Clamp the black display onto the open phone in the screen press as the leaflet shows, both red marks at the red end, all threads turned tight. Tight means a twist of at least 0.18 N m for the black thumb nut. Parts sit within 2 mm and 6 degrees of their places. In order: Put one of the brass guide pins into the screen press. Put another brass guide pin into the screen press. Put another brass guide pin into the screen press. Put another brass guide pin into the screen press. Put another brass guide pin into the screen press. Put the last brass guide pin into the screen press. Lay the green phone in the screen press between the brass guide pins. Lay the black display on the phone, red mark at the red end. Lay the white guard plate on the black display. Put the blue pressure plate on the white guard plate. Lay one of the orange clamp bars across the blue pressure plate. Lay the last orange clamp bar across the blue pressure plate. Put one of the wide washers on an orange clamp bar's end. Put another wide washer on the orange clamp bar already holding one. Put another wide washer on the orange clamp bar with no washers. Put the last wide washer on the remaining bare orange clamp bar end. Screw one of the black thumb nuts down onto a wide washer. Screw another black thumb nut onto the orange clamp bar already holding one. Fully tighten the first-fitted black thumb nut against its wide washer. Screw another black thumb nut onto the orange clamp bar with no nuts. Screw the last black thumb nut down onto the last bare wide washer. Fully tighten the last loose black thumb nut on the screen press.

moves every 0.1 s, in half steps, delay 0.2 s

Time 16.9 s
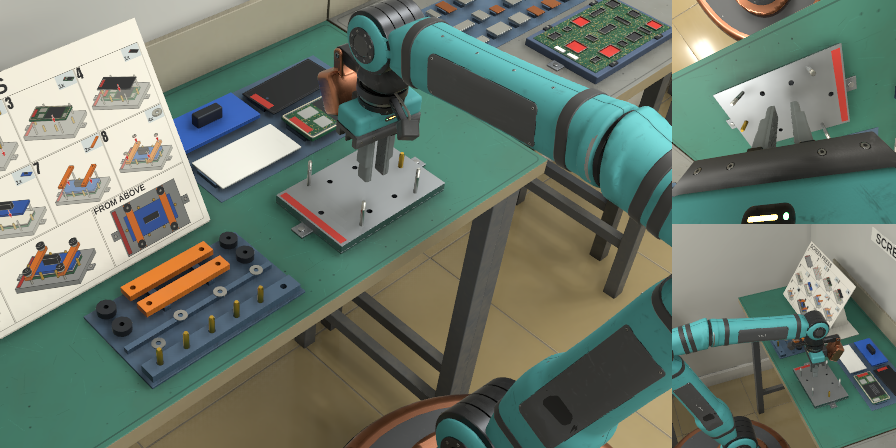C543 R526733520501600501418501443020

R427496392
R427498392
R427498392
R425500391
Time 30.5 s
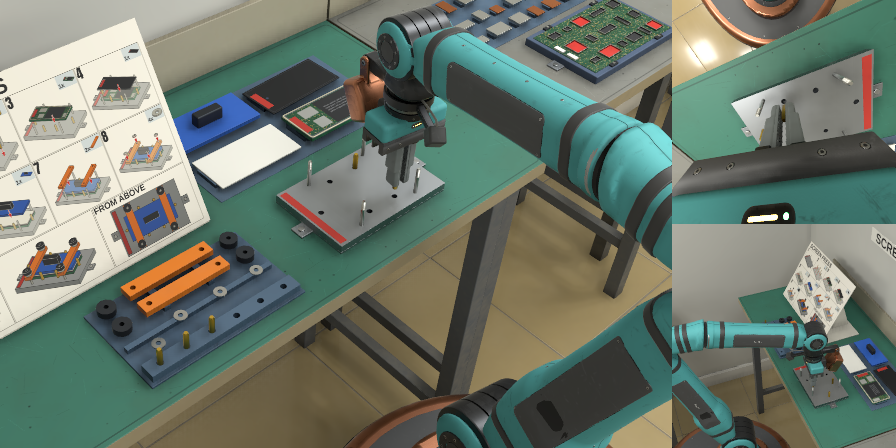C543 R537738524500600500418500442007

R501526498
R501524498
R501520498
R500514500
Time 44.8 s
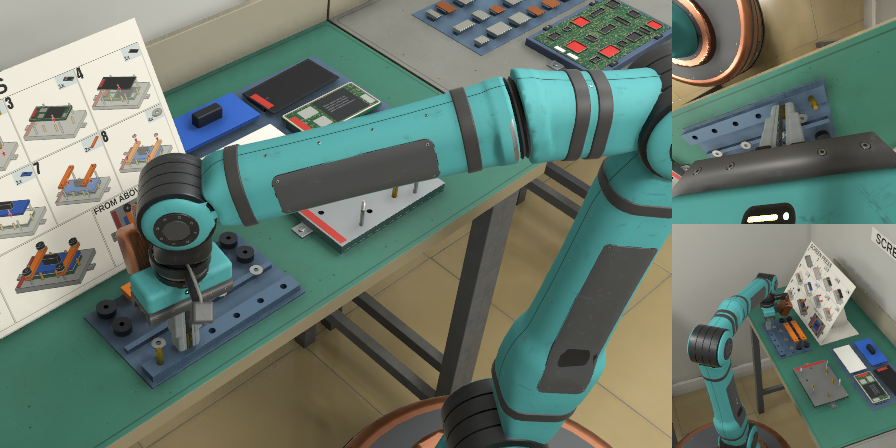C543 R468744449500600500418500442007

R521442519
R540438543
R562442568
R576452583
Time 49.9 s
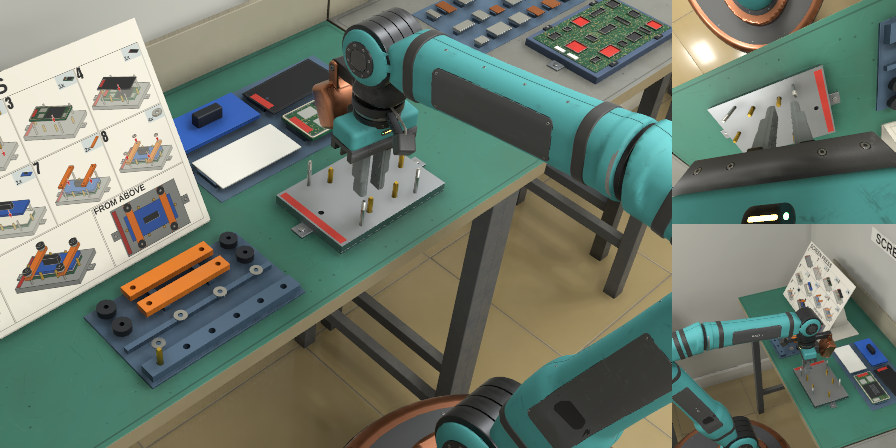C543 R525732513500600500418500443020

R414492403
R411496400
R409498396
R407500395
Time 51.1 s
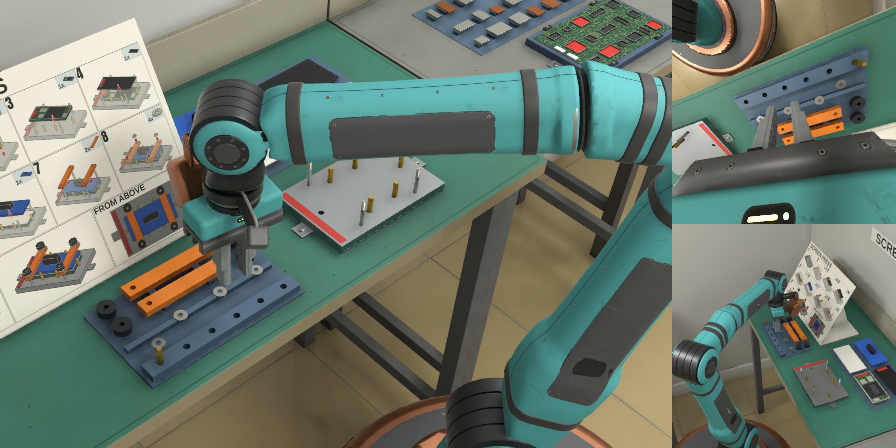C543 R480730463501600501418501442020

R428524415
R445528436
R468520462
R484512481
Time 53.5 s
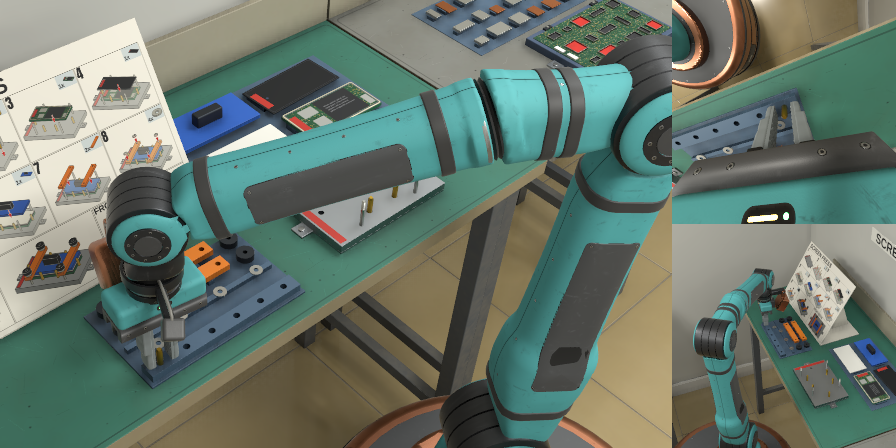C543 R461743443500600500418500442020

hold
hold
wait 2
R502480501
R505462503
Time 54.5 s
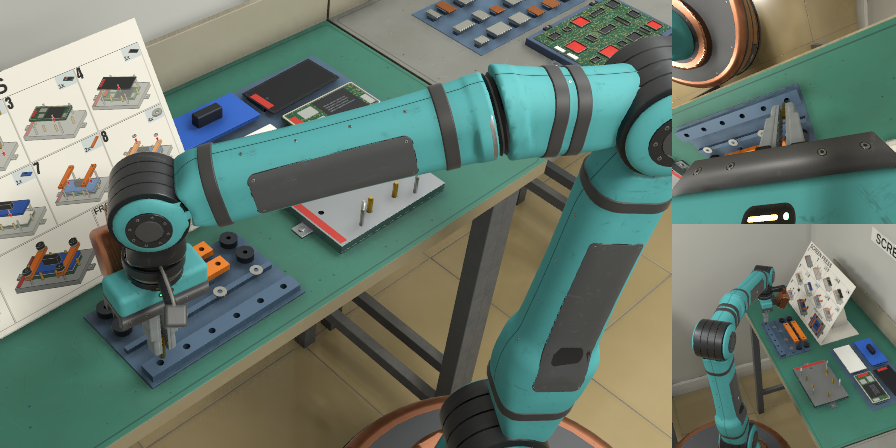C543 R463738445500600500418500442007

R572480602502500501500
R574484606
R576488607
R574492606
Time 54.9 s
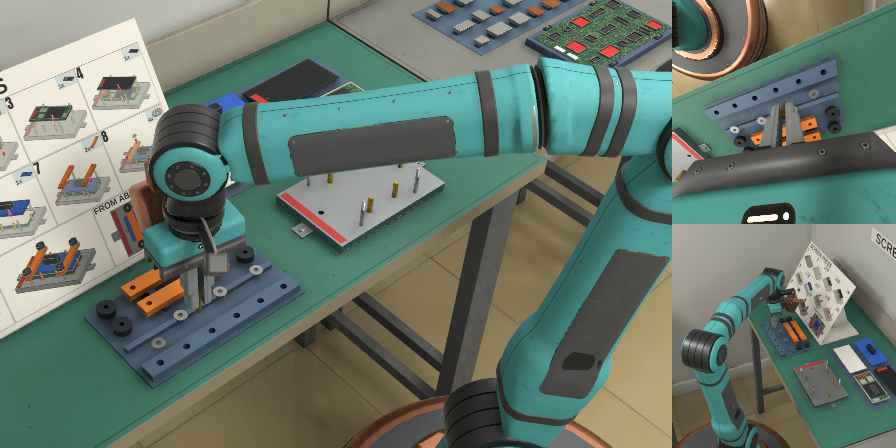C543 R473733460500600499418500442007

R576494607
R576496608
R576498608
R576500607
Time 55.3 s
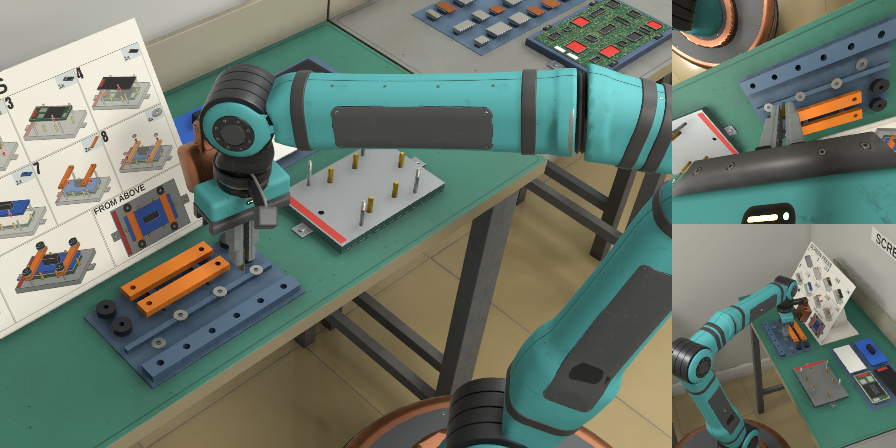C543 R485732478500600499418499442007

R576504607
R574506606
R572510602
R565516595
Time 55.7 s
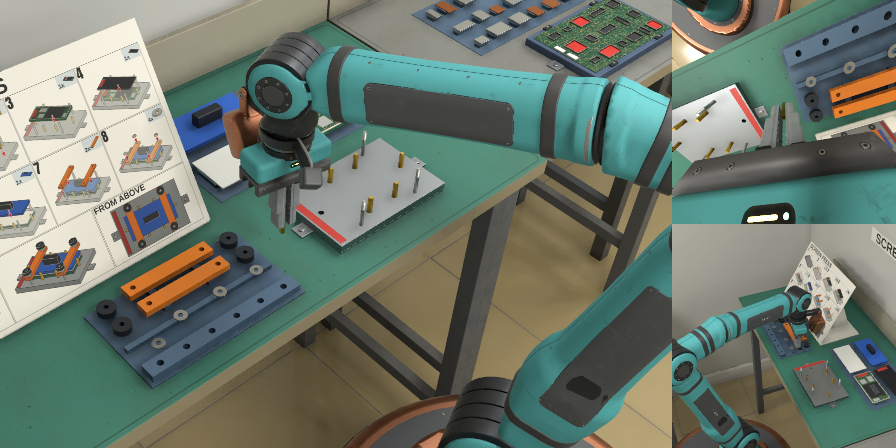C543 R498733496499600499418499442007

R552520576
R538522554
R523516531
hold
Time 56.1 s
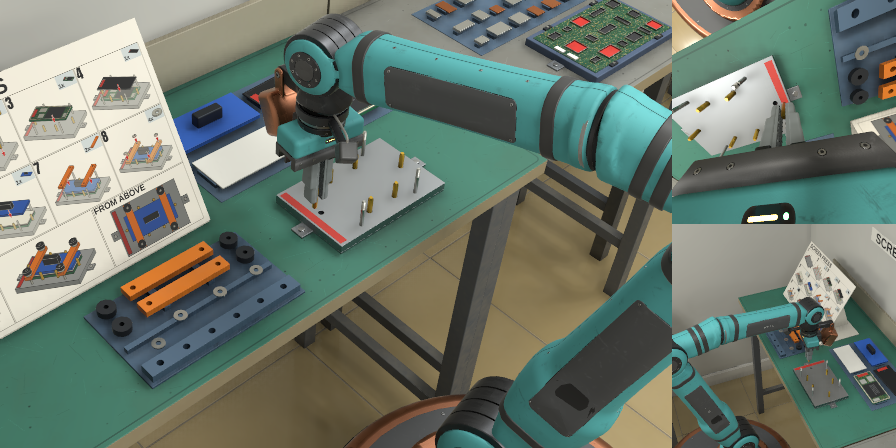C543 R508735511499600500418499443007

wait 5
R500498497
hold
hold
hold
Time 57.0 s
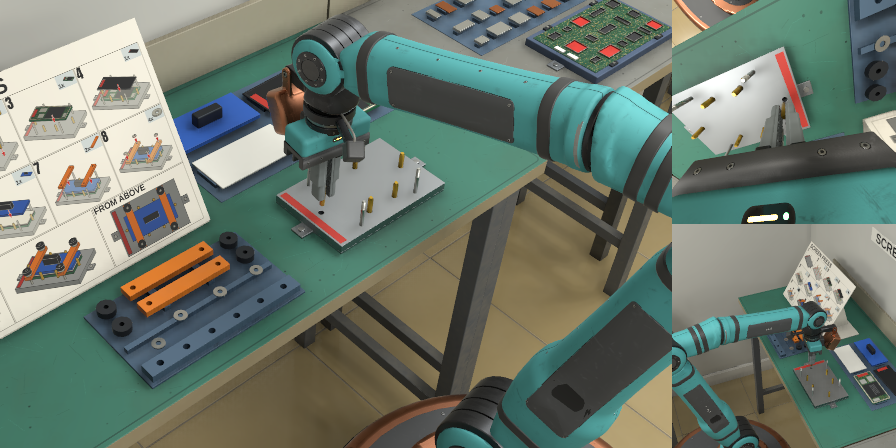C543 R510737514500600500418500442007

R500508497
R500518497
R500526497
R501526498
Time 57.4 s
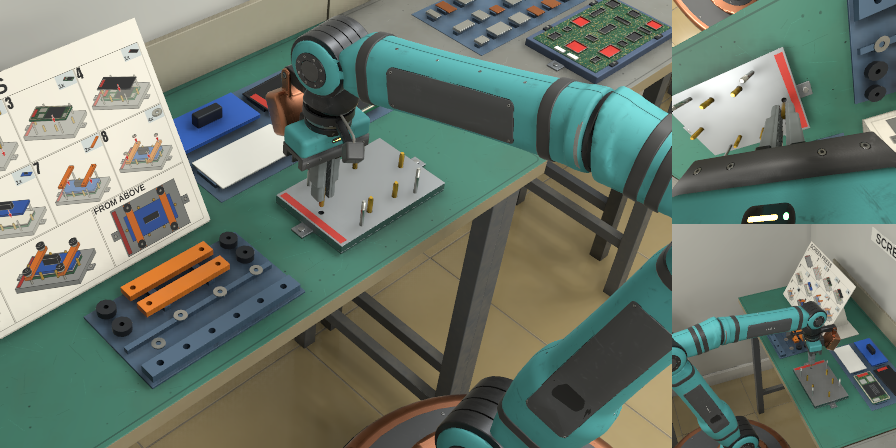C543 R510738514500600500418500442007

R501524498
R501518498
R501512498
hold
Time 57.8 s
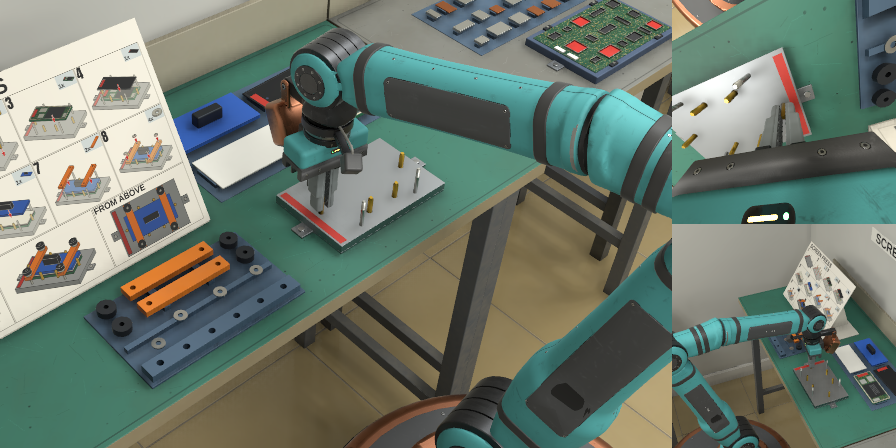C543 R510743514500600500418500442007

hold
hold
R501500498500500500513
hold
hold
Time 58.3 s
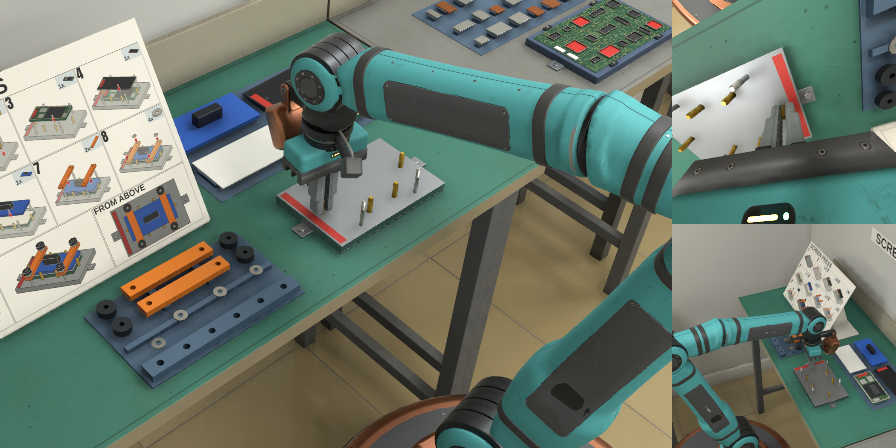C543 R510744514500600500418500442007

hold
hold
hold
hold
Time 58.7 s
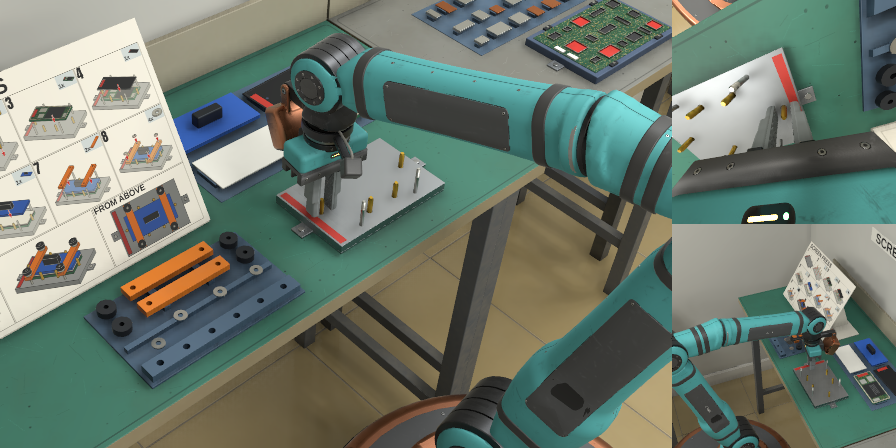C543 R510744514500600500418500442020

hold
R501478498
R500458503500502500500
R502440521500516500500
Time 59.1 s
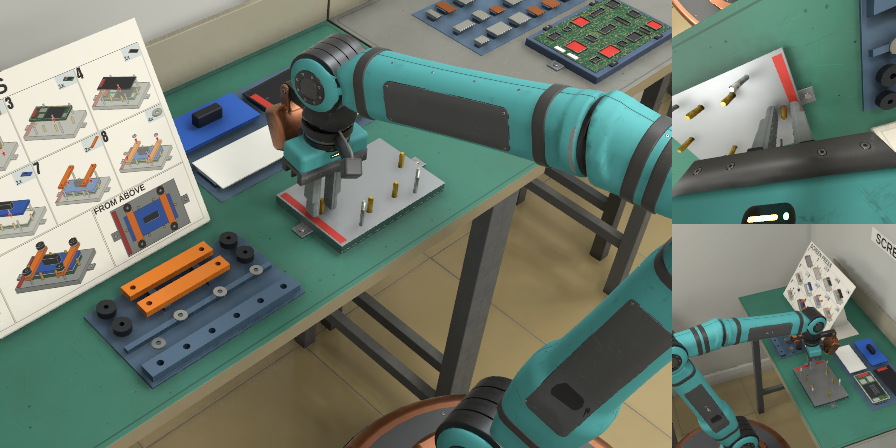C543 R510744514500600500418500442020

R503434548500532500540
R506444581500554500540
R507458609500572500540
R510476625500582500539
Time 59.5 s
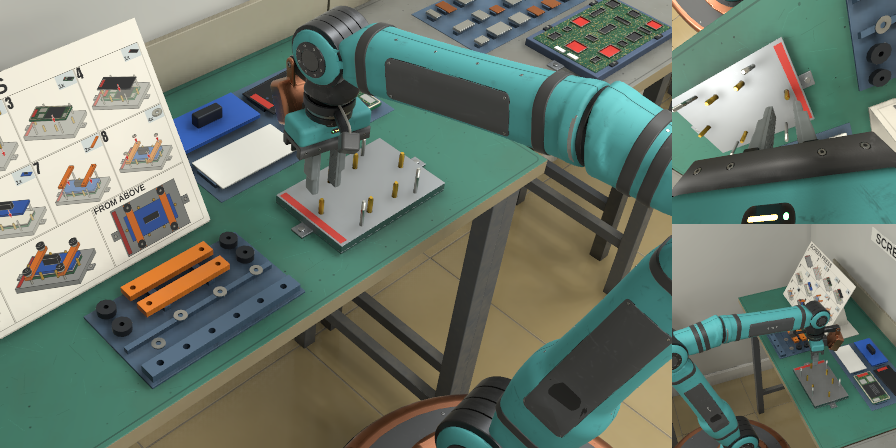C543 R510734519500600500412500452036

R510488631500588500500
R511500634500588498500
R510506633500588498500
R509514634502588498500
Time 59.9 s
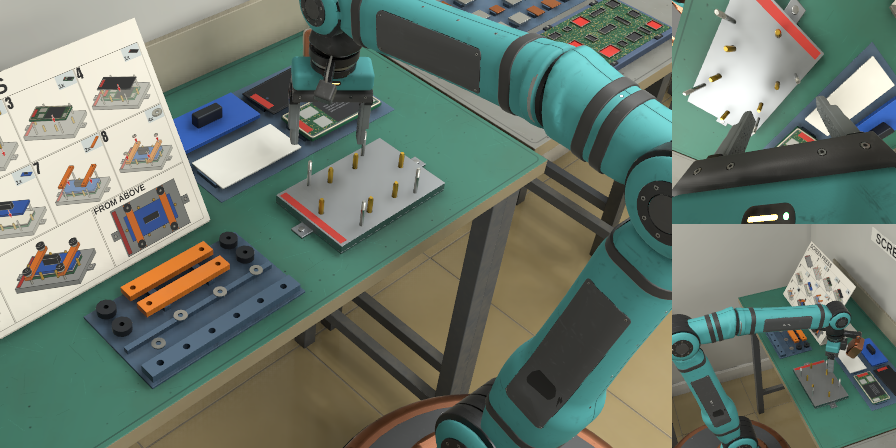C543 R511730539499600499400499497086

R510520630502588500500
R511532624502582499500
R509540612502574499500
R507546585502556499500
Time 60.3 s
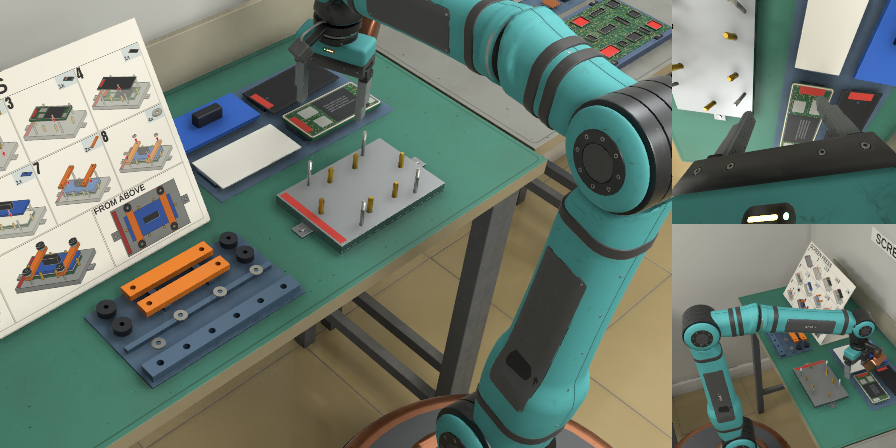C543 R513733562500600499412500547086

R505542552502536499500
R503528524
hold
R501504501
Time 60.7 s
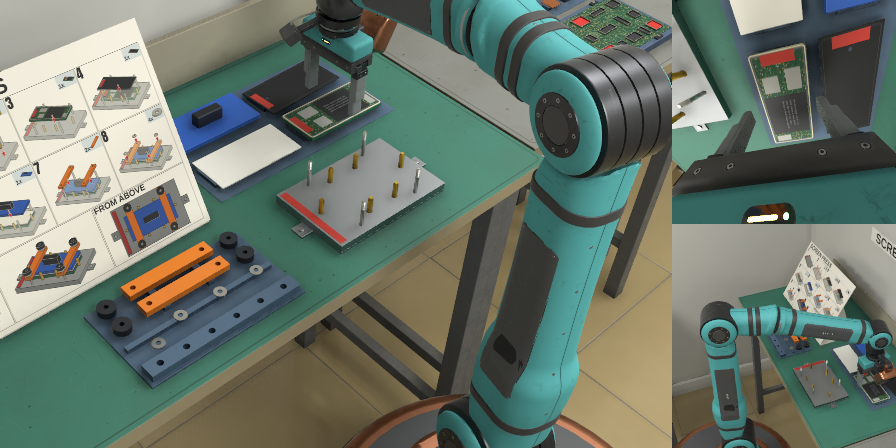C543 R514740576500600500430500572086

hold
hold
hold
R500510500
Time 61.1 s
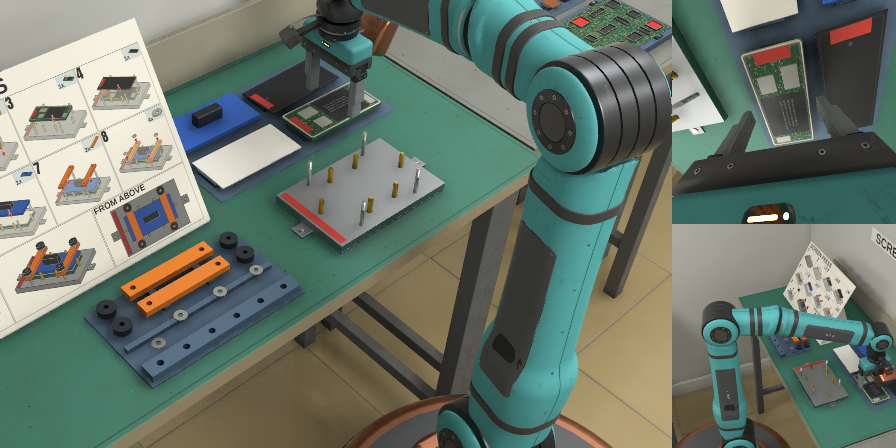C543 R514742576500600500431500573086

R501522501
R501530501500502500500
R501526499
hold
R500506497
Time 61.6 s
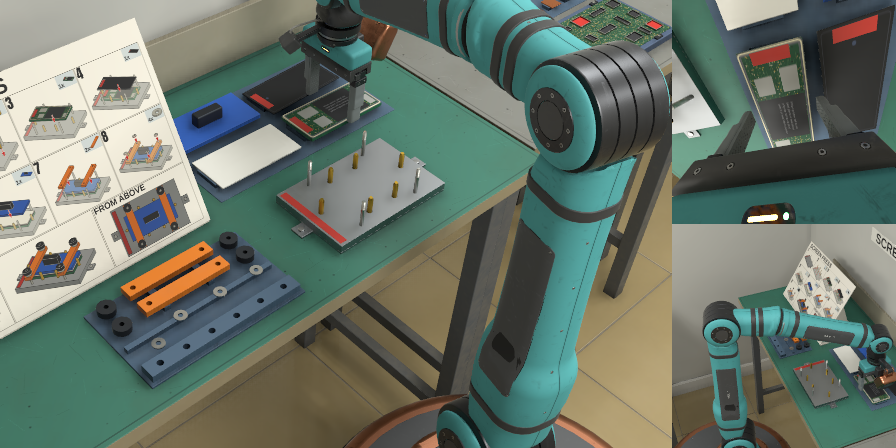C543 R514745577500600500431500573086

hold
R501500499500500500485
R501498499
hold
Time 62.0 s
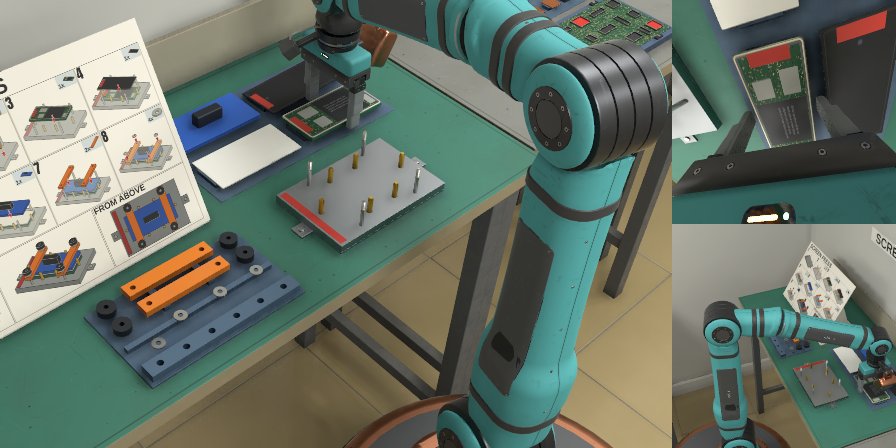C543 R514747576500600500432500573086

hold
hold
R501498499501500501496
hold
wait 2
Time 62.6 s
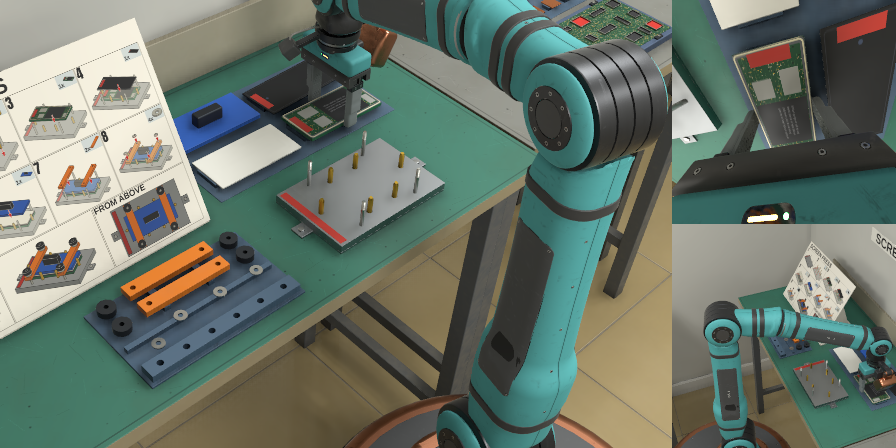C543 R514747577500600500432500573075

R501478499
R501458496
R505434477
R511424453
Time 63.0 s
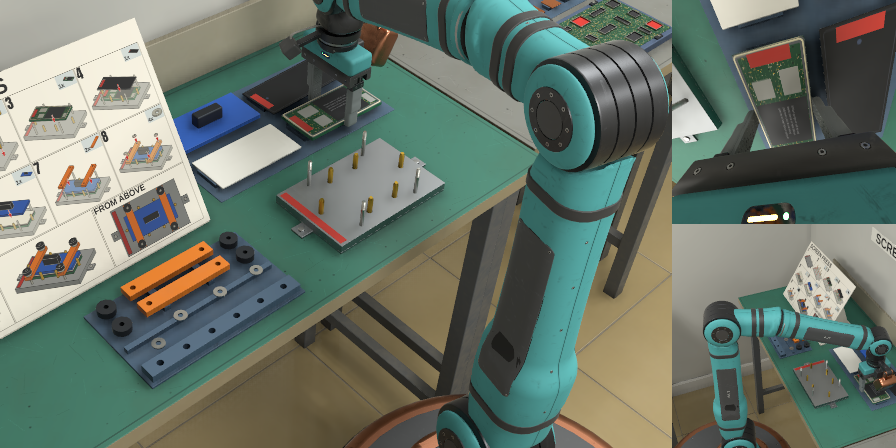C543 R514746577500600500432500573075

R519428422
R525442394
R527460377
R529470369
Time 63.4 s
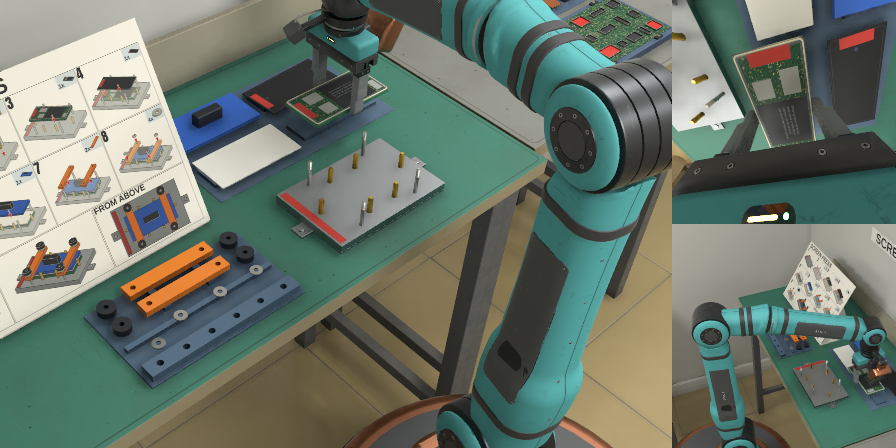C543 R516734568500600501432499573075

R531482367
R532492369
R530508374
R526522387
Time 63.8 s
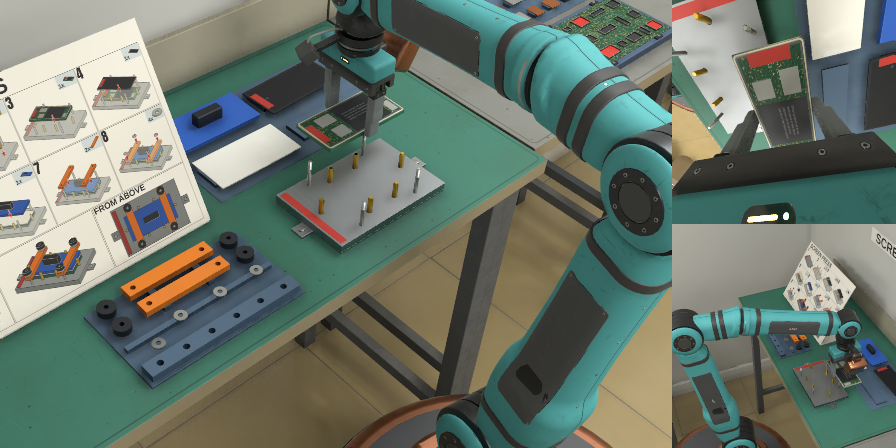C543 R521730546500600501432499573075

R518534422
R510540457
R505530483
hold
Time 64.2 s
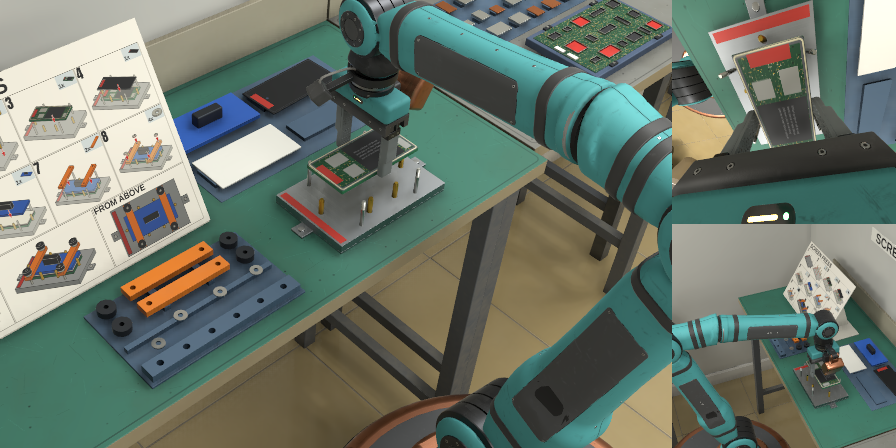C543 R525734529500600501432499573075

hold
hold
R501502499
R501506499
R500512497
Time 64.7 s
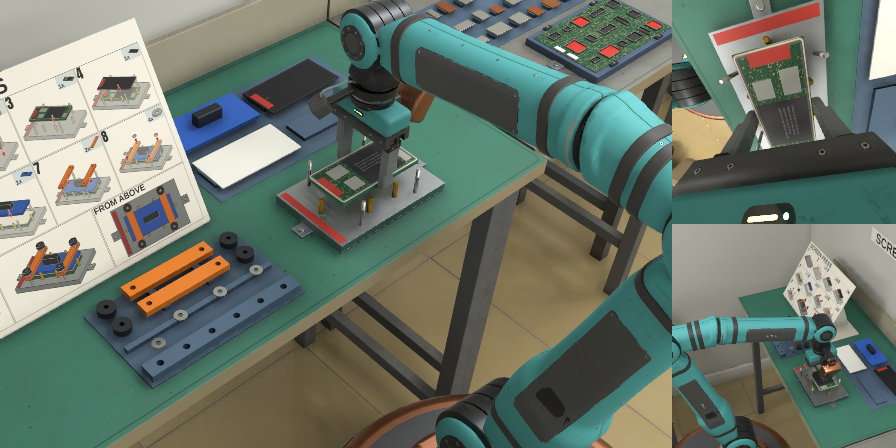C543 R525737528500600500432500573075

R500518497
R501528499
R501534499
R501530499
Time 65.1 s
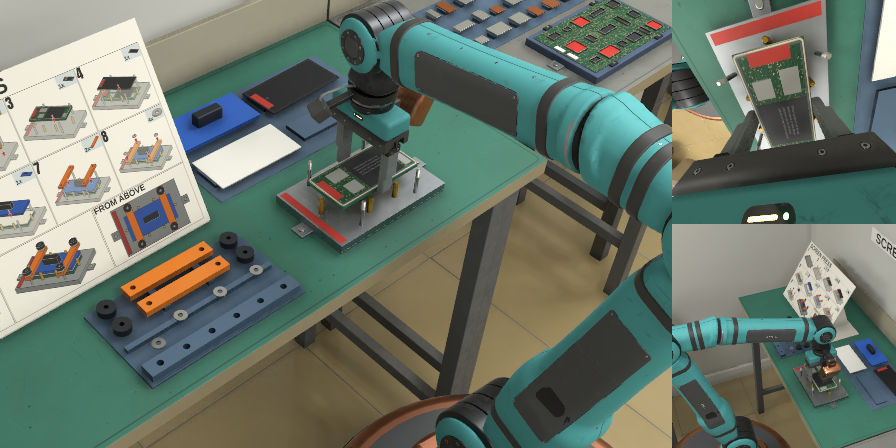C543 R525739528500600500432500573075

R501522499
R501512499
hold
hold
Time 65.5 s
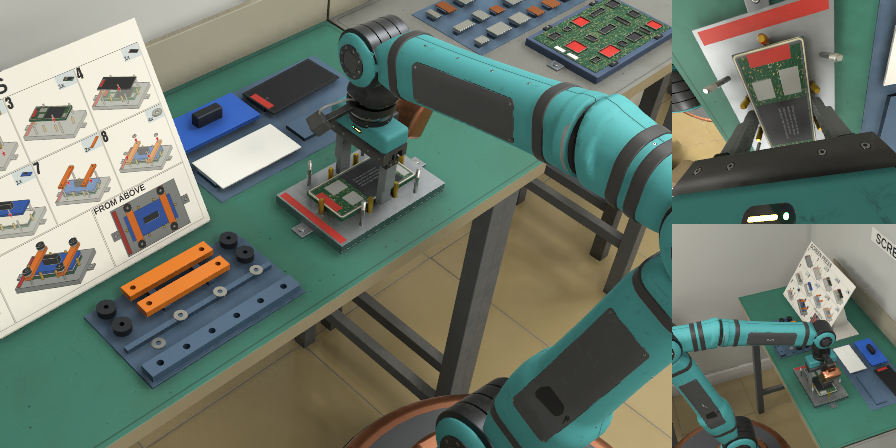C543 R525745528500600500432500573075

R501500499500500500510
hold
hold
hold
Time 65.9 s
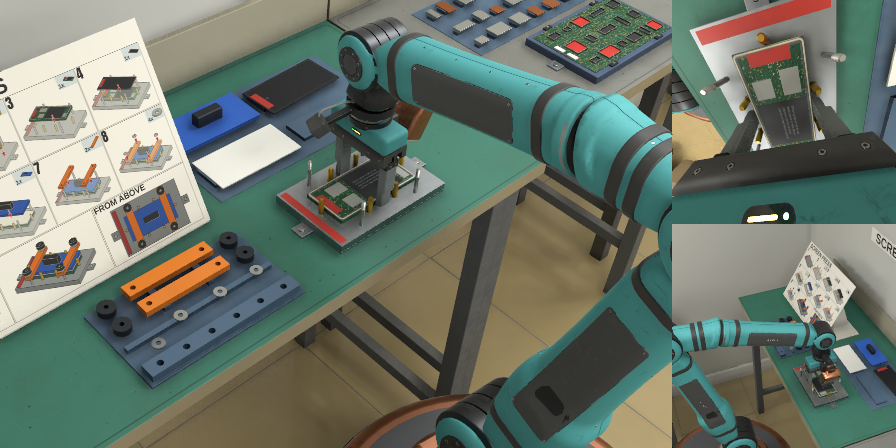C543 R525745528500600500432500573081

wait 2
R500480500
R499460501
R493440516
R486432533
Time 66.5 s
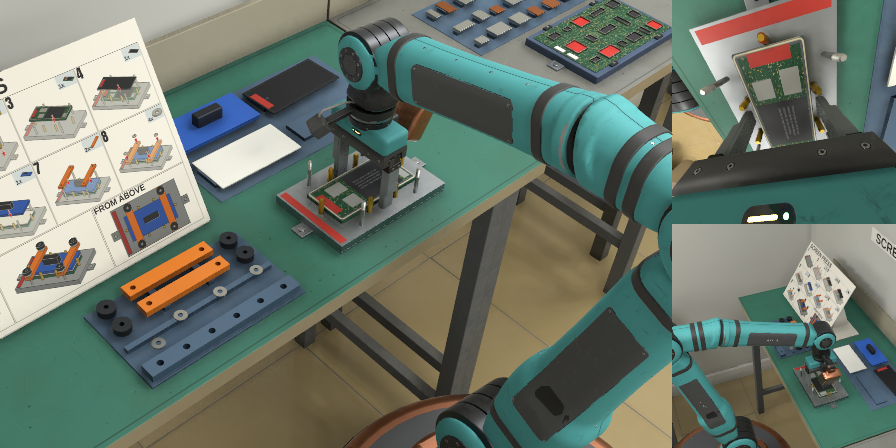C543 R525745528500600500432500573085

R473440565500498500500
R462454590
R453472609500496500500
R449484617500496500500
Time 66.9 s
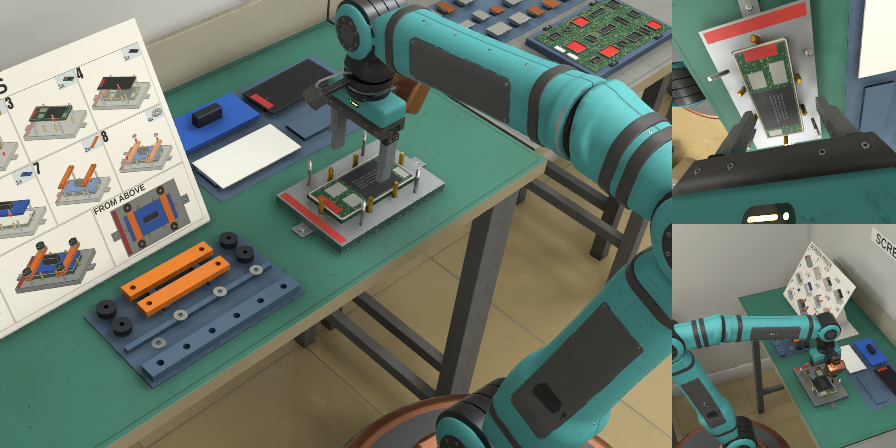C543 R523735533500600500432500573085

R449494620
R449500621500496500500
R450506619
R450510619501496501500
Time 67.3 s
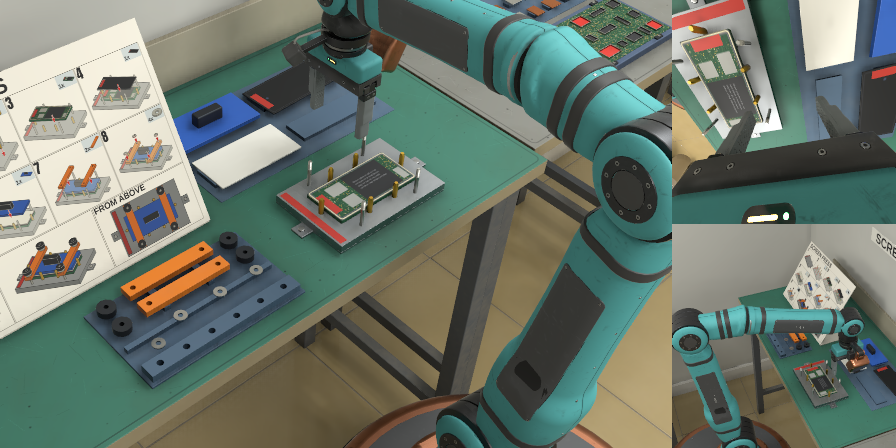C543 R514731552500600499430500572085

R449516619
R450522617
R454532610503498500500
R458538600503496500500
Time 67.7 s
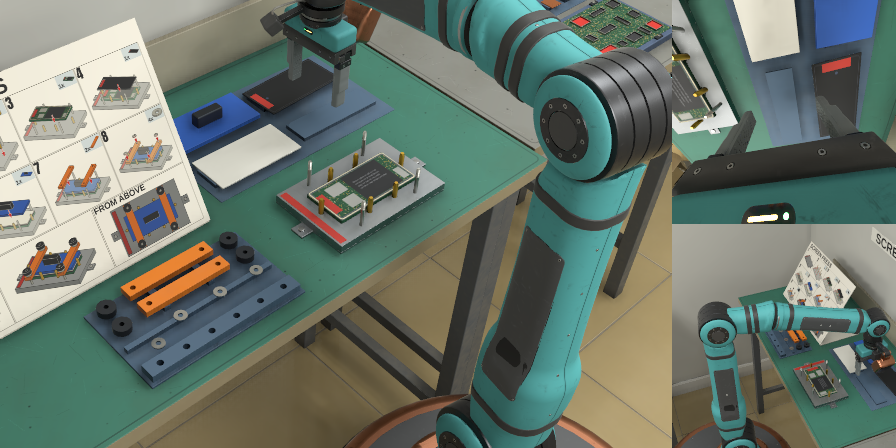C543 R506733573500600499429500570085

R468542573
R481540546
R491526522
R498512507500500500500
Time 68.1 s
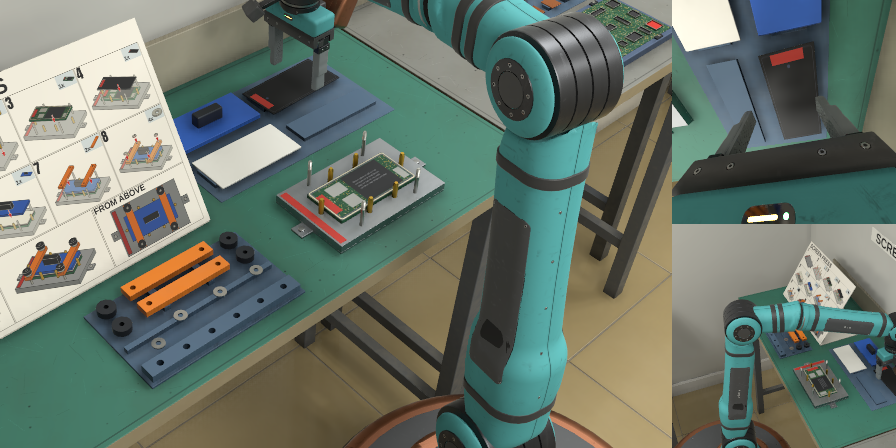C543 R498739590500600500427500569085

hold
hold
hold
R499506499
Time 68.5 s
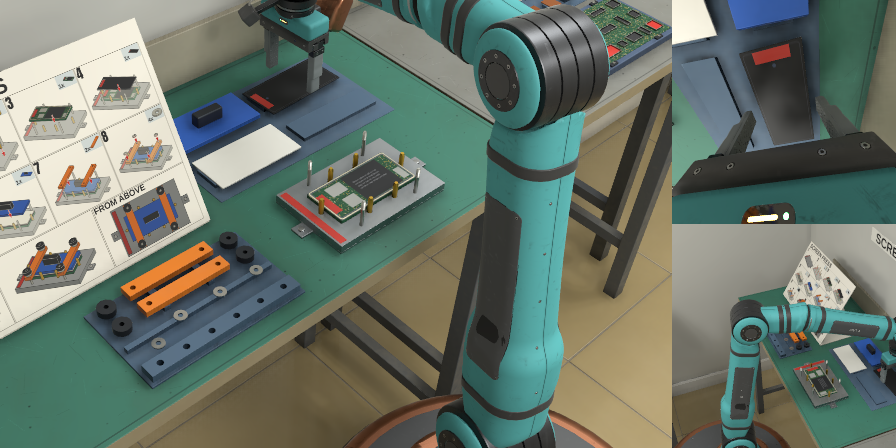C543 R497743593500600500427500569085

R500516500
R500522500
R501520499
R500512497
R500506497
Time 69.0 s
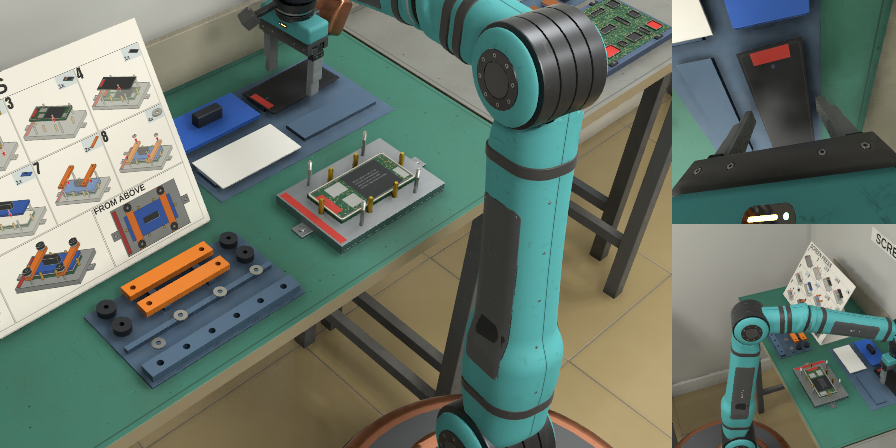C543 R497745594500600500427500569085

hold
R501498499500500500486
R501498499
hold
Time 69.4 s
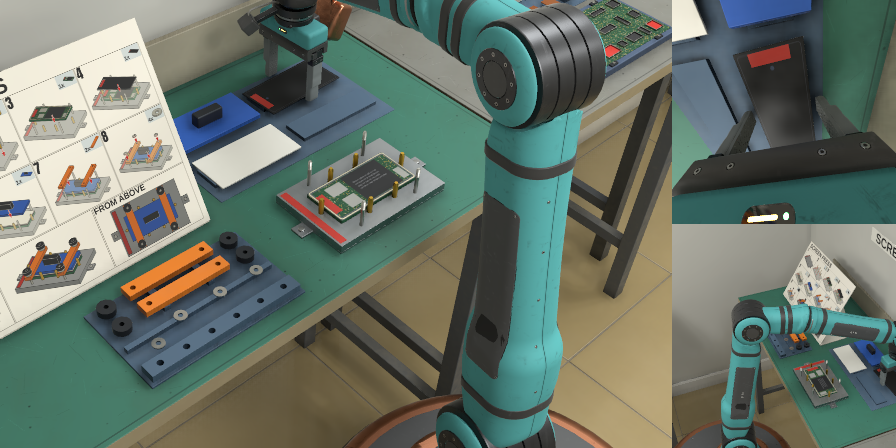C543 R497747593500600500427500569085

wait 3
R502480496
R505462487
R515446464
R529442434500502500500
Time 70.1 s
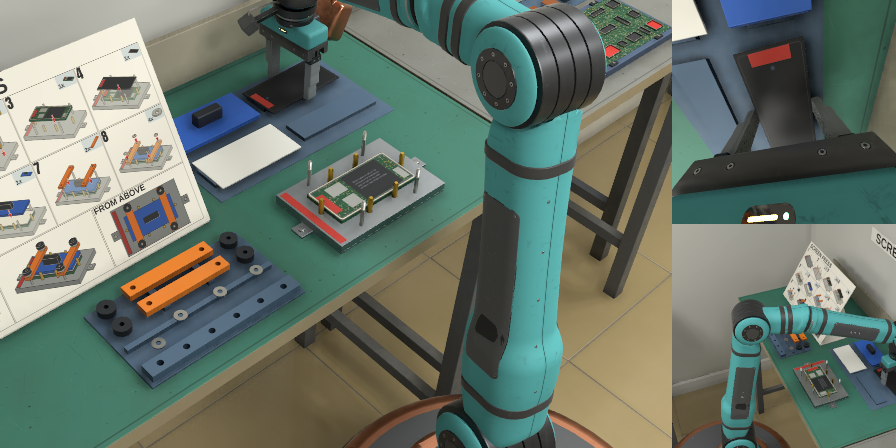C543 R497747593500600500427500569075

R540448408
R545456394500504500500
R548464388
R550470385500504500500
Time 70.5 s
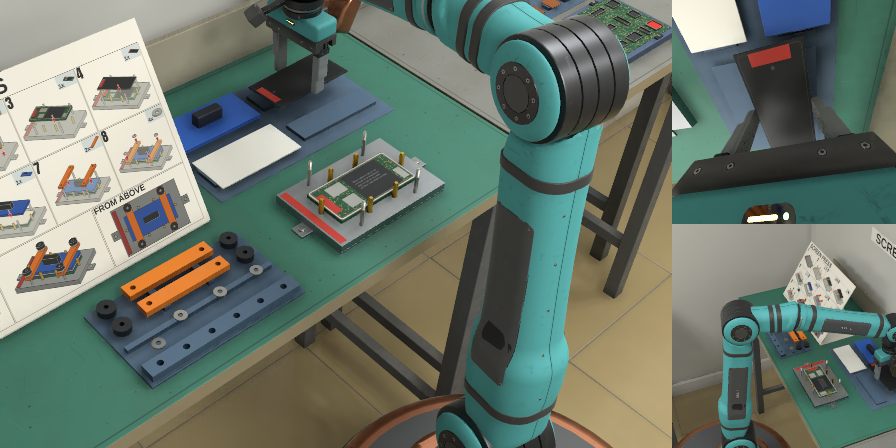C543 R501738585500600500428500569075

R552476382
R552480382
R551484381500502500500
R551486381
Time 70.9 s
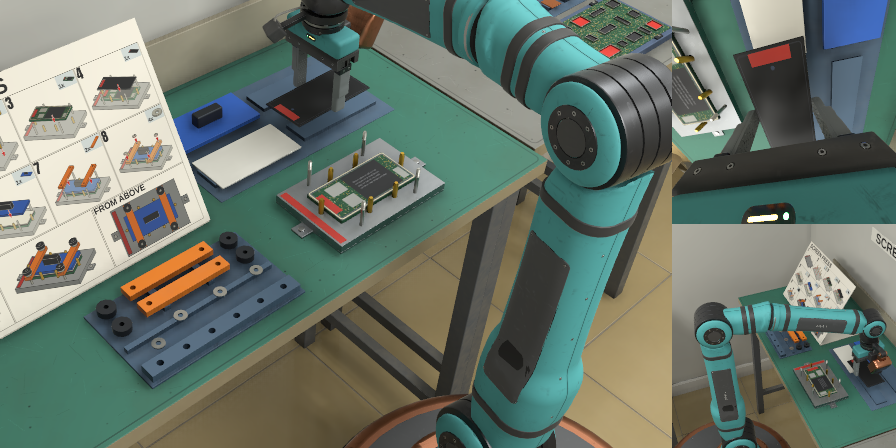C543 R509733565500600501429500571075

R551490381499504499500
R551496382
R547508392497504500500
R541518409
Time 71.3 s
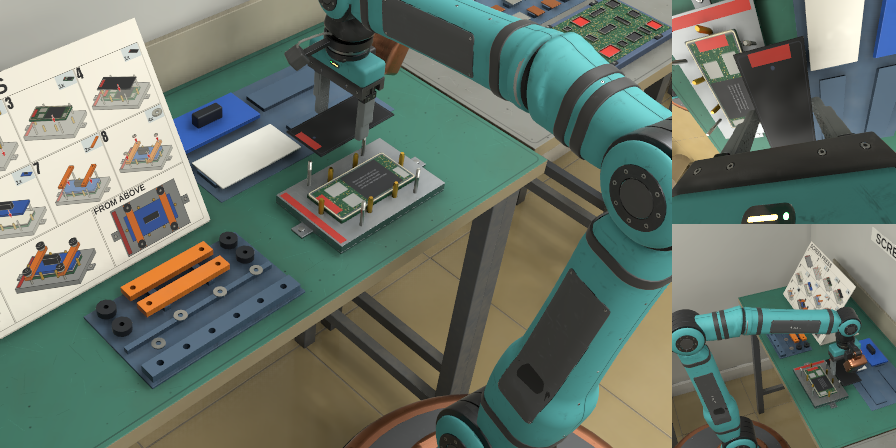C543 R517731545500600501430499572075

R527530440
R513536469500500500500
R505528489
hold
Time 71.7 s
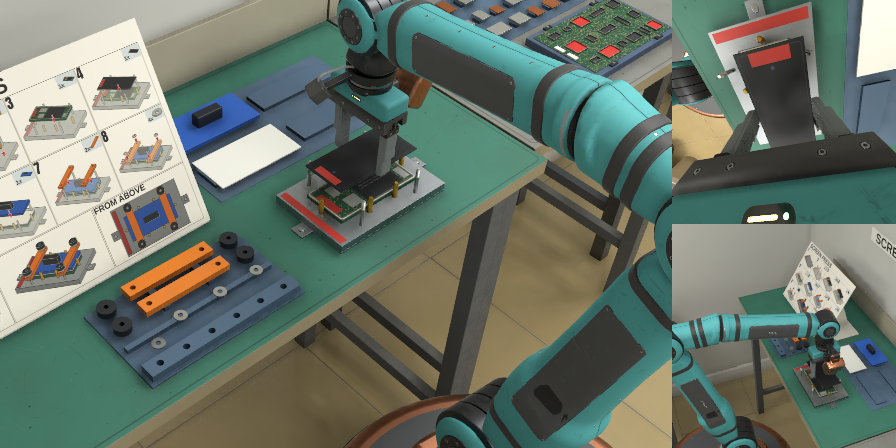C543 R524734530500600500432500573075

hold
hold
hold
R501502499
